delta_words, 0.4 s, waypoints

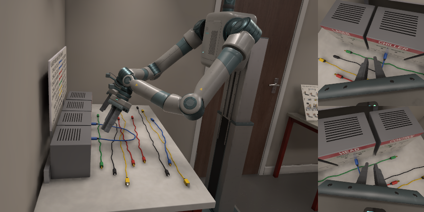R -289 484 1420, -49 87 9, 19 0 98, 21. L -212 485 1119, -39 87 -32, -64 -1 77, 20. Base. Camera 598, 3 29 96, 99 -11 0

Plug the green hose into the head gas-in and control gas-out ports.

R left 3 up 7 away 82 cw 30 L right 35 up 7 near 74 ccw 30 B500500500
